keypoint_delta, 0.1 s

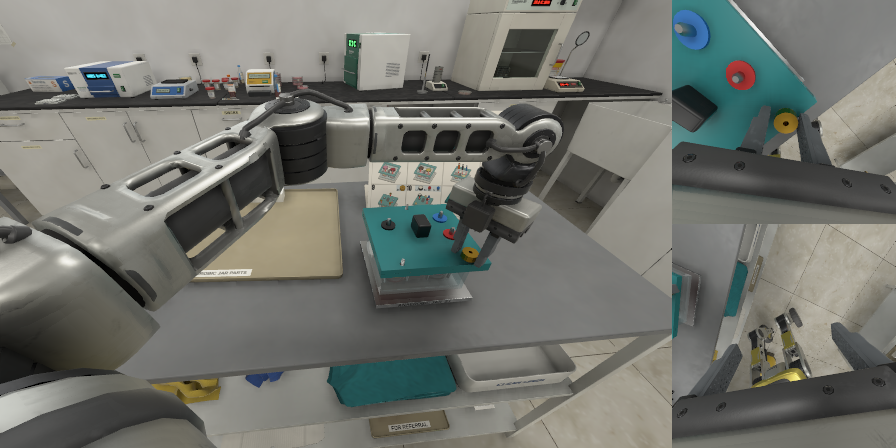R 361 93 40, 0 100 0, 68 0 -73, 110. L 236 318 322, 0 100 0, 62 0 -79, 33. Base. Camera 452, 0 62 78, 100 0 0

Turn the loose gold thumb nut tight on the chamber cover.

R500500500 L500500500516500520484500479 B500500500
